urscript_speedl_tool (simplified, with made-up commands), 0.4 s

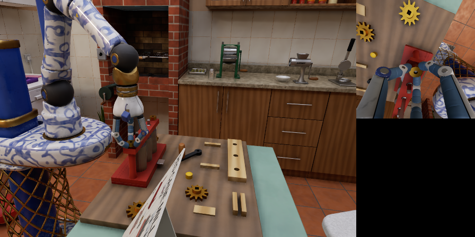R -140 324 658, 1 100 0, -92 1 39, 20, tips 0 -18 145, 17 5 146, -14 11 146. Base. Camera 496, 0 35 94, 100 -1 0

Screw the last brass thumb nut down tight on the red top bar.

speedl(in_tool([0.000, -0.004, -0.017, 0.00, 0.00, -0.09]), a=5)
rq_move(211)
set_thumb([-0.001, -0.041, 0.019])
set_index([0.064, 0.018, 0.035])
set_middle([-0.047, 0.047, 0.033])
set_base([0.000, 0.000, 0.000])
